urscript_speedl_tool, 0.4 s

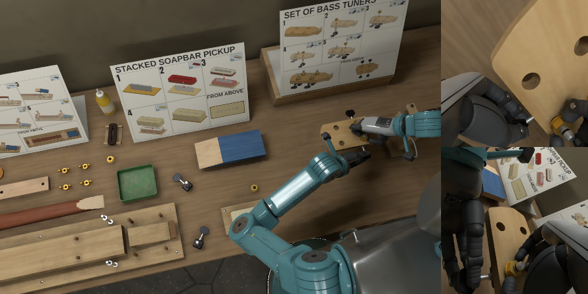R 445 1119 464, 0 100 1, -87 0 50, 14, tips 17 26 106, 17 68 107, 6 44 74. L 449 1141 417, 92 10 38, 8 -100 5, 0, tips 15 -39 124, 24 -54 126, 6 -55 125. Base. Camera 1273, 0 93 36, 100 0 0

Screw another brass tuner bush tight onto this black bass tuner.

speedl(in_tool([-0.002, 0.004, -0.001, -0.02, 0.01, -1.45]), a=5) # right
rq_move(218) # right
set_thumb([0.003, 0.000, 0.000]) # right
set_index([0.000, 0.000, 0.000]) # right
set_middle([0.000, 0.000, 0.000]) # right
speedl(in_tool([0.000, 0.000, 0.000, 0.00, 0.00, 0.00]), a=5) # left
rq_move(255) # left
set_thumb([0.000, 0.000, 0.000]) # left
set_index([0.000, 0.000, 0.000]) # left
set_middle([0.000, 0.000, 0.000]) # left
set_base([0.000, 0.000, 0.000])
